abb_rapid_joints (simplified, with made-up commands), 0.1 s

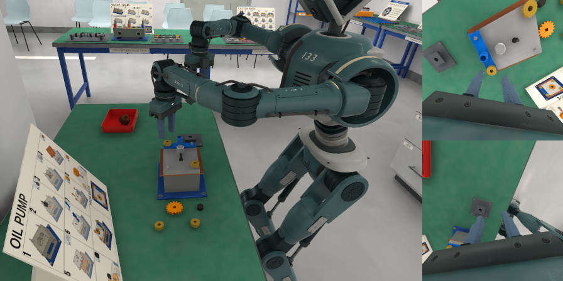R joints 100 65 -92 117 -83 95 -67, 396 -279 223, 0 0 -100, -87 -49 0, 40. L joints 87 6 -88 66 87 -90 -159, 531 -8 159, 1 -1 -100, 62 78 0, 40. Torso joints 385. Base. Camera 526 830 638, -15 -84 -52, -99 14 4
T_ROB_R: MoveAbsJ [99.9,65.2,-91.8,116.8,-83.0,94.5,-67.4], v10, fine, tool0;
T_ROB_R: g_MoveTo 40.1;
T_ROB_L: MoveAbsJ [87.3,6.1,-88.1,65.7,86.6,-89.8,-159.2], v10, fine, tool0;
T_ROB_L: g_MoveTo 40.2;
Set_torso [384.9];
Set_base [0.0,0.0,0.0];

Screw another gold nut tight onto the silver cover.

T_ROB_R: MoveAbsJ [100.1,65.1,-91.8,116.7,-82.9,94.7,-67.3], v10, fine, tool0;
T_ROB_L: MoveAbsJ [89.5,9.3,-88.5,68.0,89.1,-90.5,-147.0], v200, fine, tool0;
Set_torso [383.8];
Set_base [0.2,0.0,0.0];
